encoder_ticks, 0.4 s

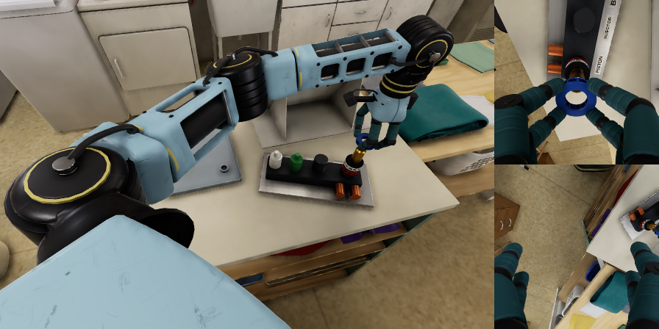R joints 138 7 -138 36 -33 110 108, 541 -180 488, 0 0 -100, 0 100 0, 112, tips 19 -66 131, 19 66 131, -19 66 131, -19 -66 131. L joints 81 22 -71 65 -104 100 85, 586 142 189, 1 -1 -100, 71 70 0, 22, tips 19 18 131, 19 -20 130, -19 -19 131, -19 18 130. Torso joints 784. Base. Head 46 52. Camera 107 54 597, 42 44 -79, 72 -69 0
3622,2125,472,2453,1675,3303,3275,112,19,-66,131,19,66,131,-19,66,131,-19,-66,131,2975,2301,1240,2783,863,3183,3009,22,19,18,131,19,-20,130,-19,-19,131,-19,18,130,784,0,0,2048,2573,2639

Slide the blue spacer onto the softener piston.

3622,2125,472,2453,1675,3302,3275,112,19,-66,131,19,66,131,-19,66,131,-19,-66,131,2941,2307,1231,2782,852,3141,3003,7,19,7,126,19,-4,125,-19,-2,124,-19,3,125,784,0,0,2048,2572,2639
